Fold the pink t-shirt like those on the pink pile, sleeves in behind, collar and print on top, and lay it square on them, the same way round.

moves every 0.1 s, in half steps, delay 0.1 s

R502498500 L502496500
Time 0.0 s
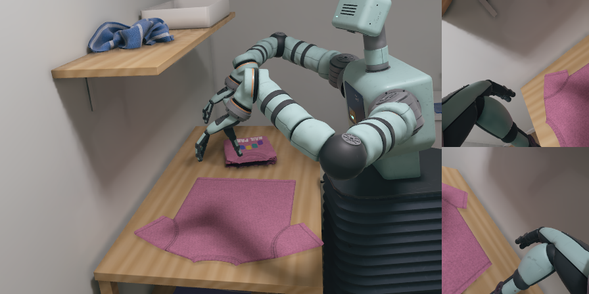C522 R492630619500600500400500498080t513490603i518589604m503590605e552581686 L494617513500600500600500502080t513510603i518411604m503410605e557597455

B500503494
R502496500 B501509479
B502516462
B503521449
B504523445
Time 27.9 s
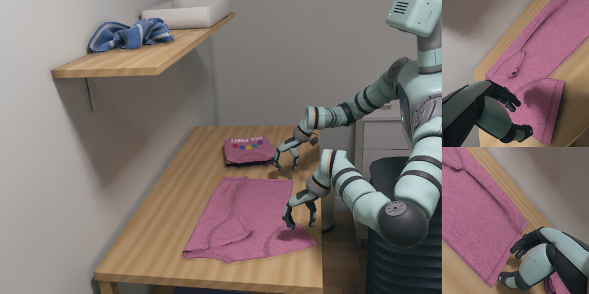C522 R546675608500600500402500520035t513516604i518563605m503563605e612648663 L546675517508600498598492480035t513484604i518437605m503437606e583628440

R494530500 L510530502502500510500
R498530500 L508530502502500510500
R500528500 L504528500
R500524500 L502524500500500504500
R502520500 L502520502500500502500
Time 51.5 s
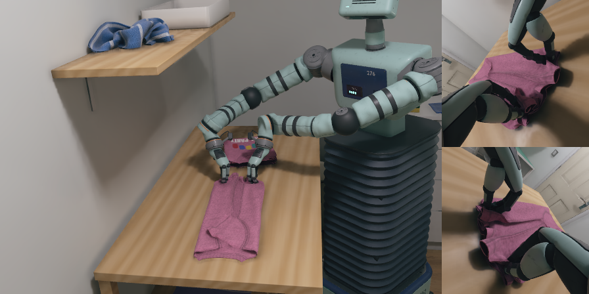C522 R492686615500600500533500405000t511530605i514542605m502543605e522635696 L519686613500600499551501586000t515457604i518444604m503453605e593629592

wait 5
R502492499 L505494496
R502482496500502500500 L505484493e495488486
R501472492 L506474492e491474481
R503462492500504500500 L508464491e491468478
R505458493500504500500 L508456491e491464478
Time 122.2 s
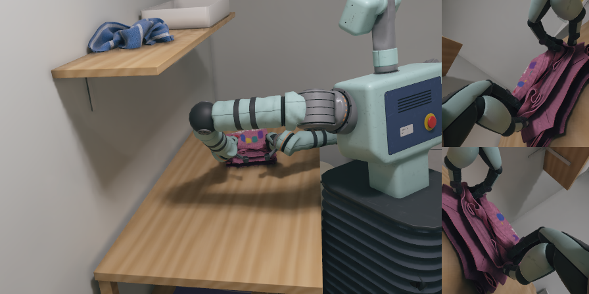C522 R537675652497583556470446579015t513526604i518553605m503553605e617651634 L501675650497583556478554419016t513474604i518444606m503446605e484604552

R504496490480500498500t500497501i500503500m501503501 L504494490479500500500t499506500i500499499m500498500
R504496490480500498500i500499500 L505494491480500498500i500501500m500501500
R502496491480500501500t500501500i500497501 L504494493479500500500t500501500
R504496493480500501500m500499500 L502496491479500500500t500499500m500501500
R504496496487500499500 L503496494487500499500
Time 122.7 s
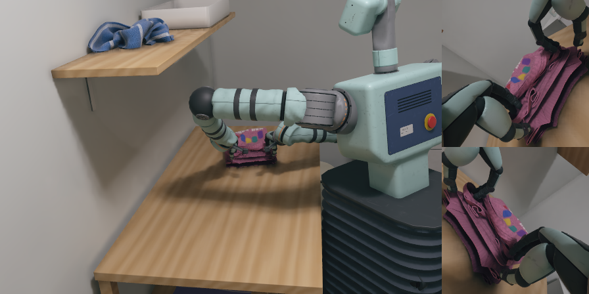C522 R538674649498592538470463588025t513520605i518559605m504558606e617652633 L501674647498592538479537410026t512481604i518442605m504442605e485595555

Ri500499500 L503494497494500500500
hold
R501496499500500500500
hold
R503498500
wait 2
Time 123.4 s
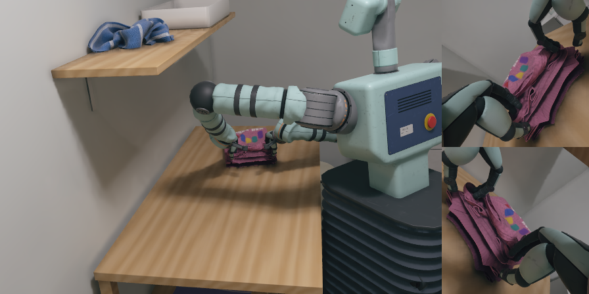C522 R538674648498594534470467589024t513521605i518557606m504558606e617652633 L501674646498594534479533408024t512479604i518442605m504442605e486591557

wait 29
R505496483494500500500e497498497 L506498484497500500500
R506496470492500500500e495500493 L506496470493500499500
R505494467492498500500e495500493 L505494467490500499500
R504492471490498499500e494498495 L506494470489500501500
R504490474489500498500e493498493 L506490476489498501500
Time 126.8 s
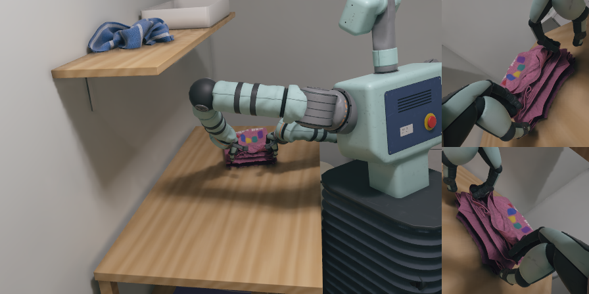C522 R538674643498595530469471591024t513521605i518557606m504558606e617653631 L501674641499595530479529407024t512479604i518442605m504442605e486588555

R505486477489500501500e493498493 L506484478489498501500
R505478483489500501500e493498496 L506478481487500499500
R504474487490500499500e490494496 L505474486487502499500
R503474494490500499500e490492499 L502474491490500499500
R503472500492500500500e493490505 L501470499493500499500
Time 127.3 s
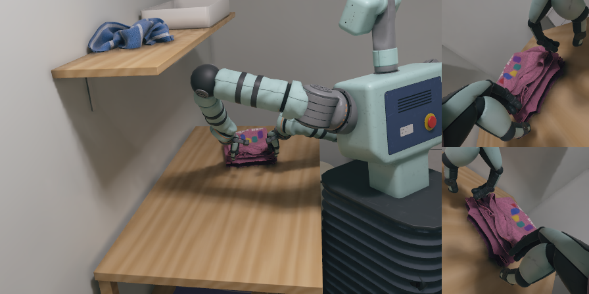C522 R539670637499598519468481593024t513521605i518557606m504558606e615653629 L502670635499598519479519404024t512479604i518442605m504442605e488578556

R504470501494500500500e491486510 L501468501493500499500
R503468503494500500500e489482512 L503468503492500500500
R502464504494500500500e488480513 L504466504
R503462506494500500500e487478515 L503462506494500500500
R502462510494500497500e488478516 L502458510493500499500
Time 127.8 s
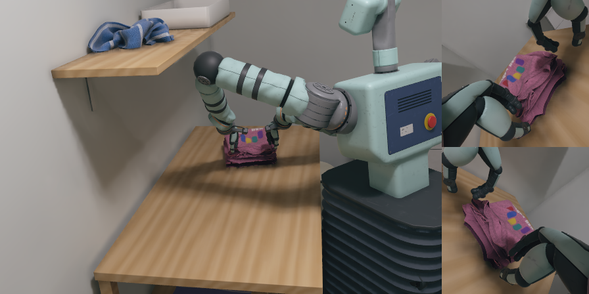C522 R538662638499599513468488594024t513521605i518557606m504558606e613649631 L502663635500599513480513403024t512479604i518442605m504442605e491570557

R501462511496500499500e488476516 L502460513494500500500
R502474507497500500500e493484510 L502474507
Re497492506
hold
hold
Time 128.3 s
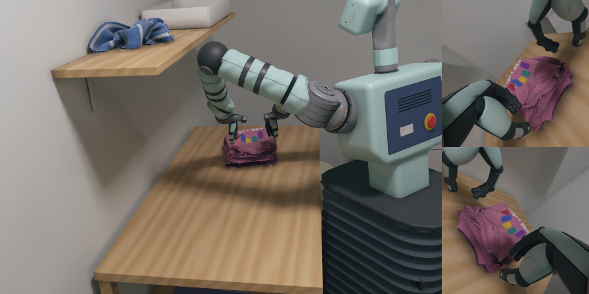C522 R538656640500600509468492594024t513521605i518557606m504558606e611646634 L502656637500600509480509402024t512479604i518442605m504442605e494564557

L503496500t501499500
R504496498 Lt513494500i500490501m500496501
Lt533480494i502470498m500480504
Lt542464481i504451487m500452497
Lt532452468i504452479m500441485
Lt504449462i503469482m500452479
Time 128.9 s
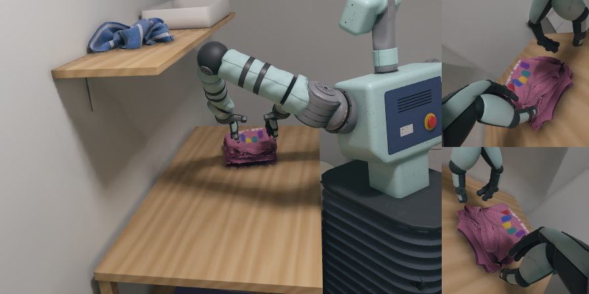C522 R538656640500600509468491594024t513521605i518557606m504558606e611646633 L502656637500600509480509402032t542464600i519415604m503422609e494564557

Lt491464473m500475484
Lt490482486i501492493
Lt493494496i500495495m500495495
Ri500501500 Li500496496
Rt512505500i501511501m500504501 Lt497499500
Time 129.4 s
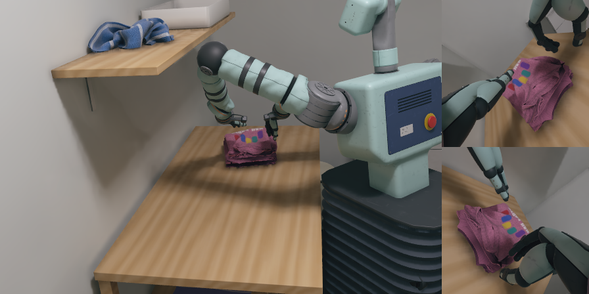C522 R538656640500600509468491594024t513521605i518557606m504558606e611646633 L502656637500600509480509402024t549414563i523381583m503374589e494564557

Rt532520494i502533497m500517504
Rt542537481i504551485m500542499
Rt532549468i504548478m500562482
Rt504551462i503529482m500552478
Rt491535473i501512490
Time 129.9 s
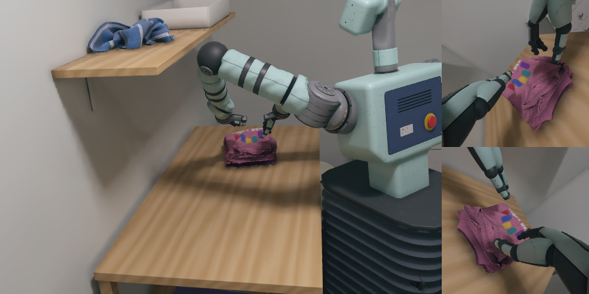C522 R538656640500600509468491594036t557552590i521605595m504597606e611646633 L502656637500600509480509402025t546413563i522379581m503372586e494564557

Rt491516487i501507493
Rt492506497m500504496
R503496500t496502499 L503496500
R501496511501500501500e504480528 L503498511
R500498524503498503500e508466548 L504498522503500500500
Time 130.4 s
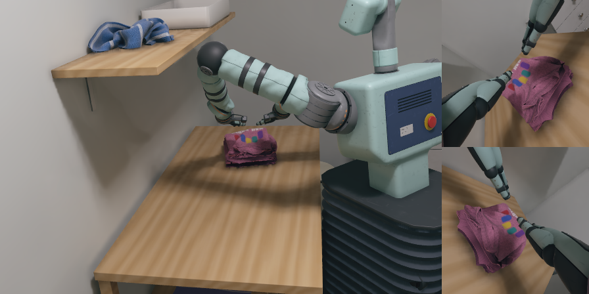C522 R538656640500600509468491594025t548586563i523620582m503629586e611646634 L502655637500600509480509402025t546413563i522379581m503372586e494564557

R499500531503498503500e512466549 L502500531504500498500
R499500534503498503500e512470540 L502502534504500498500
R499500537503498503500e513474536 L503504535506500500500e491536516
R498504538504496504500 L502504537507500498500e489540515
R499508540506496503500 L501508538507500498500e491542519
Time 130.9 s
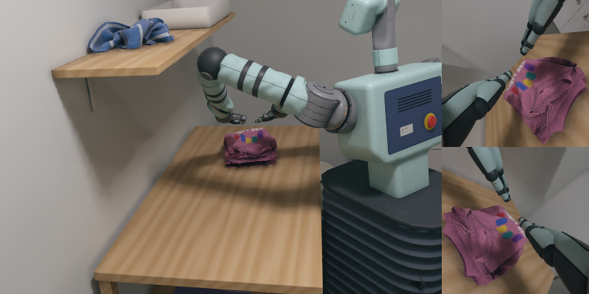C522 R537657649498599512467488594025t547587562i523620582m503629586e614638645 L502657646501599512480512403025t546413563i522379581m503372586e493570562

R499508543506498503500e507490517 L503510541507500498500e494546522
R498512544506496505500e515486525 L502514542507500498500e495550523
R498516544506496505500 L501516541507502498500e497550521
R499518543506496505500e515494516 L502520540508502500500e498554523
R499520540506496505500 L502520540510500498500
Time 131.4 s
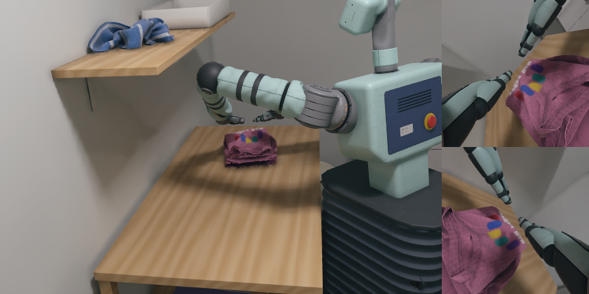C522 R535661661494598518464481591025t547587562i523620582m503629586e618633652 L501661658504598518479518404025t546413563i522379581m503372586e492581567

R499522537507496504500 L503522538508500497500
R498522538507496504500 L502520537507500498500
R498524536507496504500 L502524534508500500500
R499526534507498504500 L503526532508500500500
R500530533504500504500 L500530530507500498500
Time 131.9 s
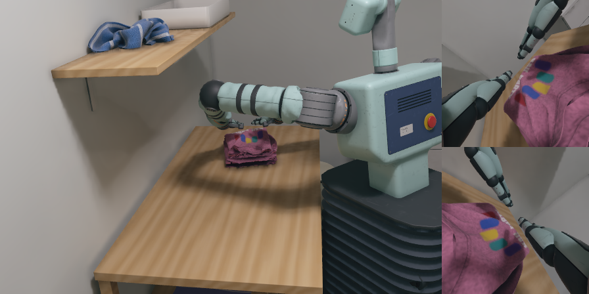C522 R534668672490597524461474589025t547587562i523620582m503629586e622633655 L501668669506597525479525405025t546413563i522379581m503372586e492596573

R500532527504500504500 L500534524507500498500
R501534517506500503500 L502534515506498500500
R502534507 L502532507504498501500
R503530503501500501500 L503528503
R503528500e496504496 L503526497
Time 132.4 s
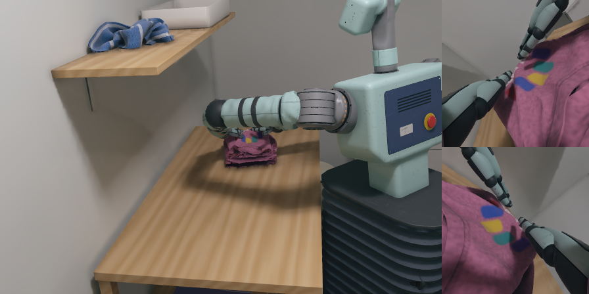C522 R533678679488595528462470587025t547587562i523620582m503629586e622635654 L501678675507595529480530407025t546413563i522379581m503372586e495611575

R503526497e494502495 L504524498
R504520498 L503520500
R503510497 L503510497
hold
hold
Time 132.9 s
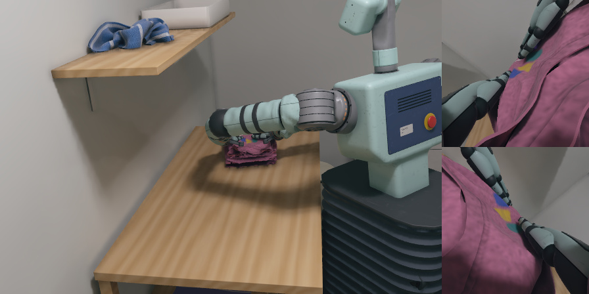C522 R533685679488595528462469587025t547587562i523621581m503629586e622637652 L501685675507595530480530407025t546413563i522379581m503371586e496618575

Li500500499
L503498500m501500500
Li500501500
hold
Li500500501
hold
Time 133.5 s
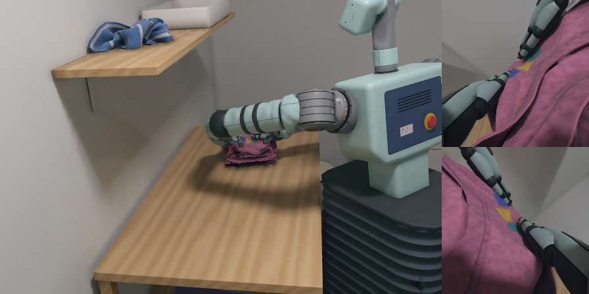C522 R533685679488595528462469587025t547587562i523621581m503629586e622637652 L501685675506595530480531407025t546413563i522380581m504371585e497618575

hold
R503498500
Li501500500m499500500
R503486500 L504486498i500501500
R503472500 L504470498m499501500
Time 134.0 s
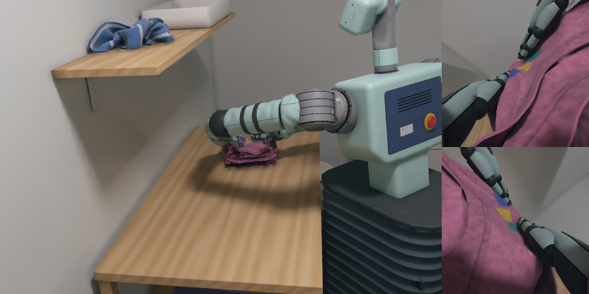C522 R533685679488595528462469587025t547587562i523621581m503629586e622637652 L501685675506595530480531407025t546413563i523379581m504371585e497618575

R503462497 L504460498
R503458497 L503456497
R503458497 L503458494m500499500
R504460496497500500500 L503460494497500500500m500500501
R504464487494500497500e496486507 L504462487494502500500m501500500
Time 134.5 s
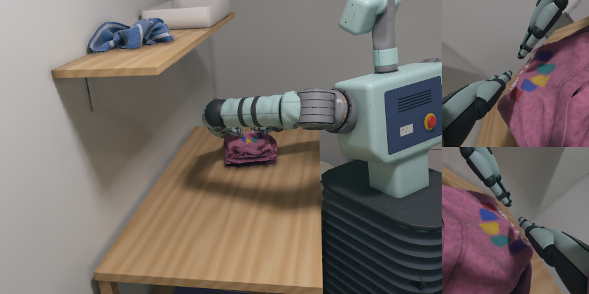C522 R533675678487595528462469587025t547587562i523621581m503629586e623635654 L501675675506595530480530407025t546413563i522380581m503371585e494610575

R504466474493500496500e493488505 L505464477493502502500
R505466462493500496500e493496496 L505466462490500502500
R507468450490500496500e491502492 L503466446489500503500e493428483
R508472437490500496500e488508486 L503468438489500503500
R508476434490500496500e485512481 L504474433487500502500
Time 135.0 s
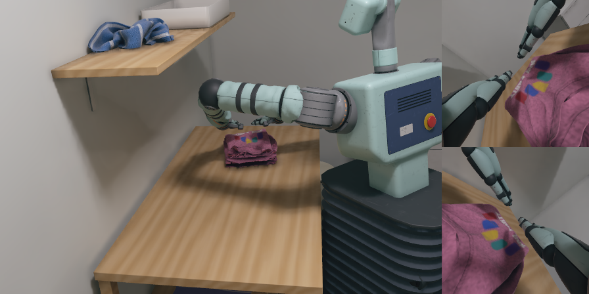C522 R534666668491597520461478589025t547587562i523621581m503629586e622633654 L501667665504597522479522405024t546413563i522380581m504371585e491593571

R507482436490500496500e483514480 L502482435487500502500
R508488440491500495500e483516480 L501488439489500501500
R507492447491500495500e485516478 L502494448490500502500
R506498452491500495500e486514477 L500498452489500503500
R505502456493500496500e488512478 L502500456490502502500
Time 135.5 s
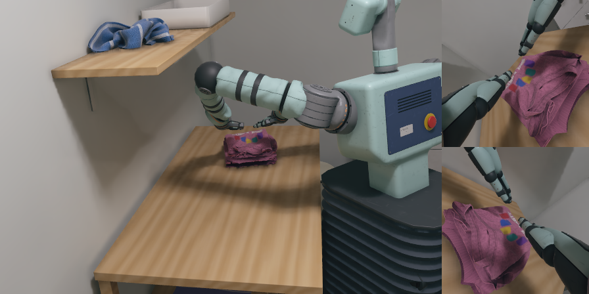C522 R536663652495599511460487591025t547587562i523621581m503629586e618638649 L500664648503599513479513403024t546413563i522380581m504371585e490579563

R505504462493500496500e489512482 L502502459490502502500
R505506464491500498500e491512483 L501504463492500500500
R506506470494500497500 L500506470493500502500
R503502481 L502502483496500502500
R502498491 L504500493
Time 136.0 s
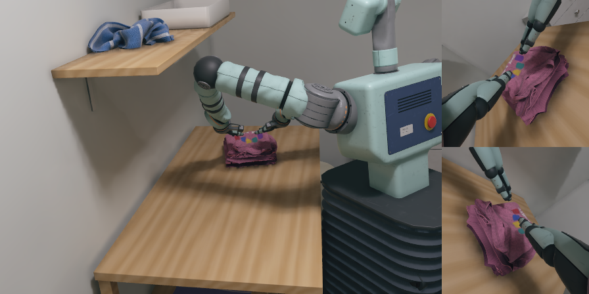C522 R536666642498600505460494591025t547587562i523621581m503629586e616642643 L499666638501600505479506402024t546413563i522380581m504371585e490574559

hold
hold
R504504498 L503504497503500500500
R505512494503500503500 L503512494
R507518493506500503500 L502516491506500500500
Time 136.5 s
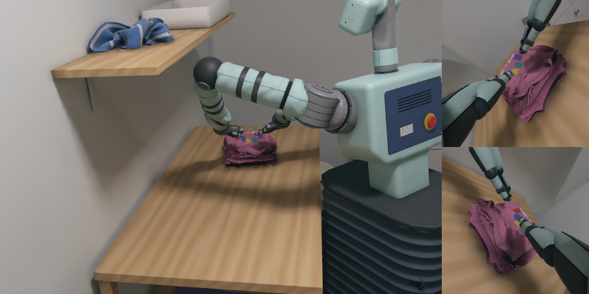C522 R537667641497600506460494591025t547587562i523621581m503629586e615642643 L499667637501600506479506402024t546413563i522380581m504371585e490574559

R507520490507500504500 L504518490508500500500
R506522487507500504500 L502522486510500498500
R508524485507500504500 L502524483508500497500
R506524481507500504500 L505524480507500498500
R506522478507500504500 L506522478508500500500
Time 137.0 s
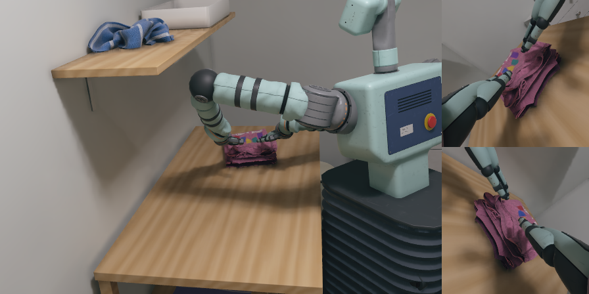C522 R538674638494599513460486591025t547587562i523621581m503629586e617646641 L499674634503599513479514403024t546413563i522380581m504371585e487582554

R507522477507500504500e500506492 L507520477508500500500
R507522474506500503500e498506490 L507520474507500498500
R507520474506500503500e496510486 L507520474507500498500
R506518476506500503500e496510486 L506520476506500500500
R506516478504500501500 L506516478504500498500
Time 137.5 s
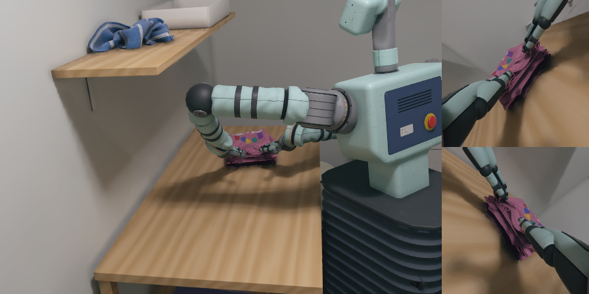C522 R539680631491598519461479590025t547587562i523621581m503629586e618649638 L500681628504598520479521404024t546413563i522380581m504371585e484590547

R506514481503500503500 L506514481504500498500
R505512483503500503500 L506512484
R505510486 L505508486503500500500
L505502491
hold
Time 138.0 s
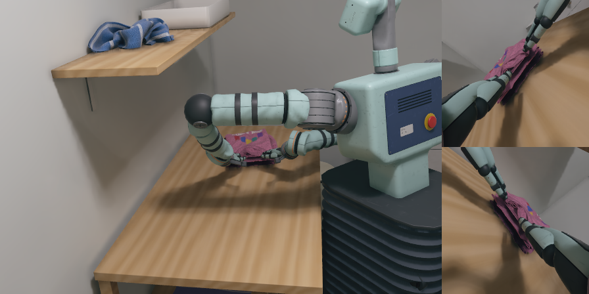C522 R539685627490597522461476589025t547587562i523621581m503629586e618652635 L501685623505597523480524405024t546413563i522380581m504371585e483596541

hold
hold
hold
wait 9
R503494497
R504482493 L504488496
